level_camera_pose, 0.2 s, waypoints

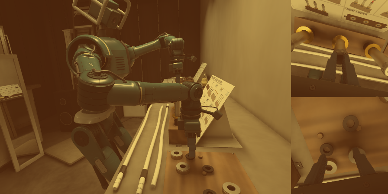R 142 324 544, 1 100 1, -16 1 -99, 54. L 162 154 880, 1 100 0, -16 0 -99, 13. Base. Camera 388, -2 23 97, 100 7 0
R535581386501600501484501401054 L541538470501600500484500401013 B500500500

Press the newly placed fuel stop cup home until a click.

L541538470501600500484501401013
